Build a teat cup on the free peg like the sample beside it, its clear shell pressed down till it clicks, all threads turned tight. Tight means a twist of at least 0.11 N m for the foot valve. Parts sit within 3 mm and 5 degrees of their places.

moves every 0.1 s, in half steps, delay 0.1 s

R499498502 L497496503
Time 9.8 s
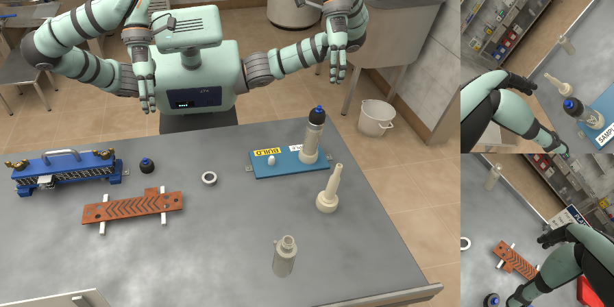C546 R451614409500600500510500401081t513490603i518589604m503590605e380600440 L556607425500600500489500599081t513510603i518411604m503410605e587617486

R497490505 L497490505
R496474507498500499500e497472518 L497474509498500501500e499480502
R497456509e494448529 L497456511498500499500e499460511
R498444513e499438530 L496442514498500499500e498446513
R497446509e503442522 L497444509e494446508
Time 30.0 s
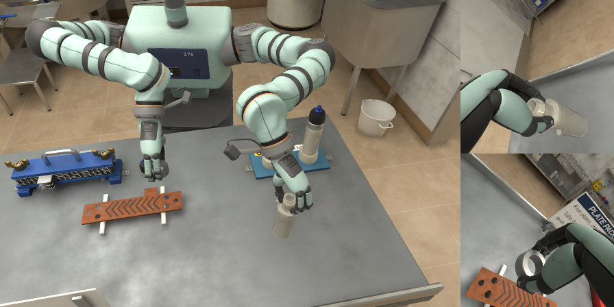C546 R454635371500600501494501400038t512514604i518564605m504564605e390589433 L526637348500600500430500572018t513477604i517445605m503446605e549603429

R473468479
R484482490
hold
hold
R499496504
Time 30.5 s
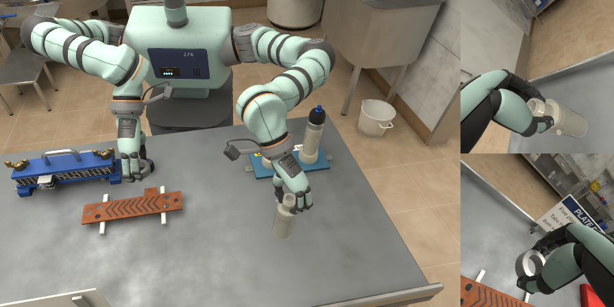C546 R449629366500600500494500400038t512514604i518564605m504564605e389588434 L526637348500600500430500572019t513477604i517445605m503446605e549603429

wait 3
R499498504 L499494502
hold
L499496502
hold
hold
L499484523500502500500
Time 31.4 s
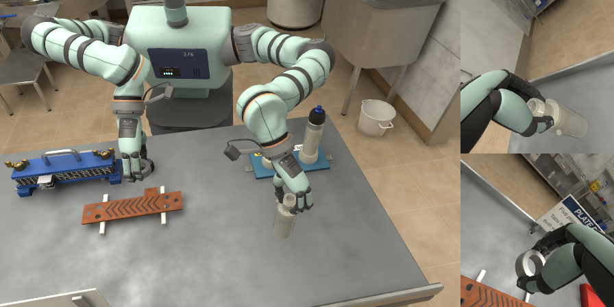C546 R450630366500600500494500400038t512514604i518564605m504564605e389588434 L526637347500600500430500572019t513477604i517445605m503446605e548603429

L499472544
L498462563499504498500t500486496i500509497
L499454578499506498500t500484496i500510497m500506498
Rt503520495 L499450586500506500500t501482494i500511496
L498448589502506499500t501481494i499512496m500507497
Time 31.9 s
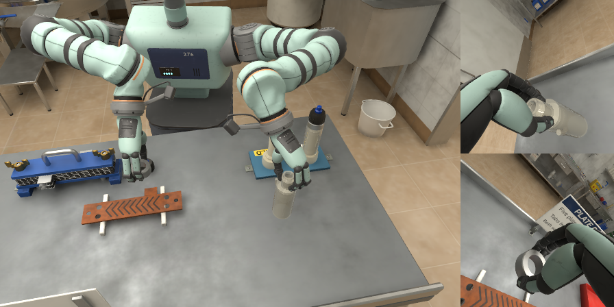C546 R450630366500600500494500400038t512514604i518564605m504564605e389588434 L526630360501600499433502574018t513477604i518445605m503446605e557598436

L498448589502506499500
R497496503 L498448589502506499500
L498448590502504499500
L498448590502504499500
Rt500519496 L498448590502504499500
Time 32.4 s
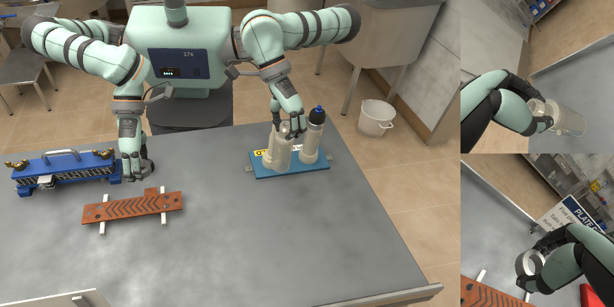C546 R450630366500600500494500400037t514514604i518564605m504564605e389588434 L526616386501600498437502578018t512476604i517446605m503446605e568589454

L498450590502504499500
L498458584502506499500
L498468576502506499500
L499486557502506499500
L498500536502506499500
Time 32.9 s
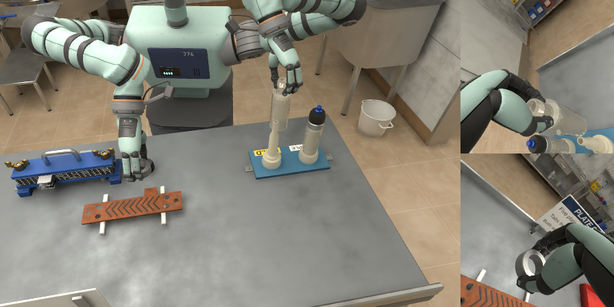C546 R450630367500600500494500400037t513514604i518564605m504564605e389588434 L526606406501600498441502581018t512476604i517446605m503446605e572586464

L497502518
Lt501487497i500508498m501505499
hold
hold
L497510503502500499500
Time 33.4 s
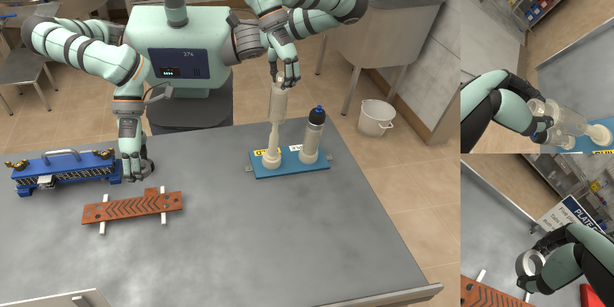C546 R450630366500600500494500400038t513514604i518564605m504564605e389588434 L526607410501600499443502582018t512477604i518445605m503446605e574586467

L496528501
L496546501502500499500
L497558503
L499568502t501486495m500506497
L499570504t501484495i499510497
